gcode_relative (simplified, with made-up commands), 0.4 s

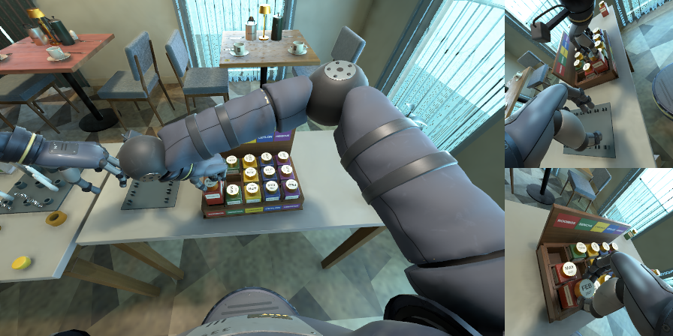R 429 80 136, 1 -1 -100, 72 -69 1, 29, tips 15 23 124, 24 67 126, 6 68 126, -10 42 56, -22 42 51. L 411 316 174, 0 0 -100, -36 93 0, 42, tips 15 -18 125, 24 -75 125, 7 -76 126, -10 -40 66, -21 -39 60. Base. Head -5 51. Camera 127 -7 552, 63 -5 -78, -9 -100 0

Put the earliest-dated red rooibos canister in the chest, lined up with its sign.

T1 G91 G1 X0.1 Y-0.2 Z-34.7 A0.0 B0.0 C0.0 S14.3
